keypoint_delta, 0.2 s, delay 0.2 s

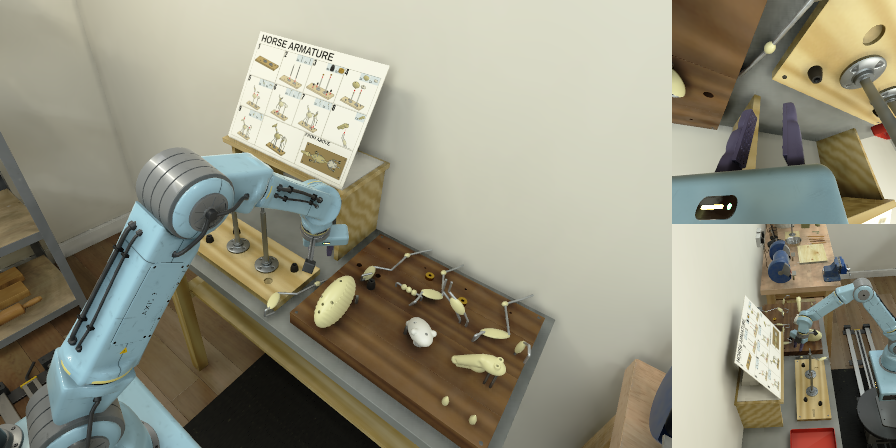R -19 644 710, -3 96 27, -99 1 -13, 32. Base. Camera 714, 3 61 79, 100 -6 0

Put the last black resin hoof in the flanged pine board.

R601488467478501511480500473 B500500500
